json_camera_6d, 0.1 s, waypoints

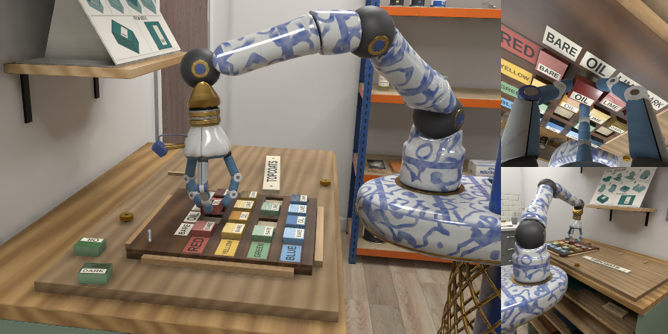R -75 67 995, 6 98 20, 14 -21 97, 40, tips 0 -28 146, 25 14 147, -24 14 147. Base. Camera 418, 3 -96 -28
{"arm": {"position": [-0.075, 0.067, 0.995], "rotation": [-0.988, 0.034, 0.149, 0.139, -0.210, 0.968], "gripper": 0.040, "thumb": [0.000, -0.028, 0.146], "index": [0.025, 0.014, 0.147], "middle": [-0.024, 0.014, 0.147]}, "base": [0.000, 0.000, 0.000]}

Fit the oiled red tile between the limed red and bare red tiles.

{"arm": {"position": [-0.075, 0.070, 0.996], "rotation": [-0.989, 0.035, 0.144, 0.134, -0.209, 0.969], "gripper": 0.026, "thumb": [0.000, -0.027, 0.146], "index": [0.021, 0.013, 0.145], "middle": [-0.020, 0.013, 0.146]}, "base": [0.000, 0.000, 0.000]}
